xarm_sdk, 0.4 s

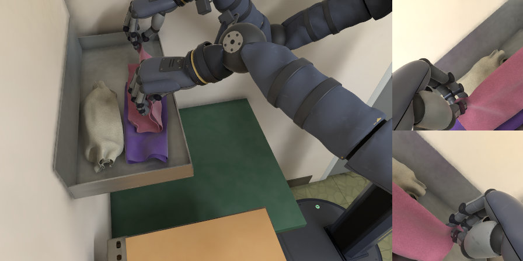R 665 -363 402, 32 -11 -94, 94 -5 32, 0, tips 15 51 120, 26 56 126, 4 57 126, -13 51 122, -28 53 109. L 680 -146 411, 28 -20 -94, -88 34 -33, 0, tips 18 -46 121, 23 -58 126, 5 -56 125, -13 -51 122, -28 -53 109. Camera 713 286 818, -18 -62 -76, -96 28 -1
right.set_servo_cartesian([665.1, -363.1, 401.7, 161.0, 4.9, 85.4])
right.set_gripper_position(0)
right.move_thumb(15.4, 50.8, 120.1)
right.move_index(26.4, 56.4, 125.5)
right.move_middle(4.3, 57.1, 125.6)
right.move_ring(-12.6, 51.2, 121.7)
right.move_little(-28.0, 52.5, 109.1)
left.set_servo_cartesian([679.7, -146.1, 410.6, -160.6, -4.6, -112.8])
left.set_gripper_position(0)
left.move_thumb(17.7, -46.2, 121.3)
left.move_index(23.1, -58.4, 125.9)
left.move_middle(4.8, -55.5, 124.9)
left.move_ring(-12.7, -51.0, 121.8)
left.move_little(-27.9, -53.1, 109.4)

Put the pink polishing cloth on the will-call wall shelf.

right.set_servo_cartesian([683.4, -364.3, 386.2, 165.0, 5.0, 85.8])
right.move_thumb(19.3, 71.8, 108.0)
right.move_index(20.0, 38.5, 117.4)
right.move_middle(4.0, 47.2, 120.5)
right.move_ring(-12.6, 51.1, 121.7)
right.move_little(-27.9, 53.0, 109.1)
left.set_servo_cartesian([700.1, -147.0, 397.8, -163.6, -4.5, -112.6])
left.move_thumb(19.4, -70.2, 108.0)
left.move_index(19.9, -38.7, 117.4)
left.move_middle(4.8, -46.6, 120.6)
left.move_ring(-12.7, -50.9, 121.8)
left.move_little(-27.8, -53.1, 109.4)
